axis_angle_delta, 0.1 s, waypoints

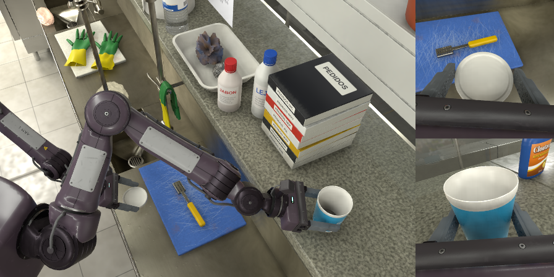R 350 -769 534, 27 -94 -23, -96 -28 -1, 71. L 400 -178 207, 34 -70 -62, -90 -44 0, 85. Camera -178 -652 1385, 59 21 -78, 32 -95 -1

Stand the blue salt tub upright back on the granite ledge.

right position: -0.3 -1.4 -1.9; rotation: -0.49 0.06 -0.87 0.4; gripper: 6.4
left position: -0.9 1.0 -10.0; rotation: -0.04 -0.01 1.00 3.3; gripper: 7.7
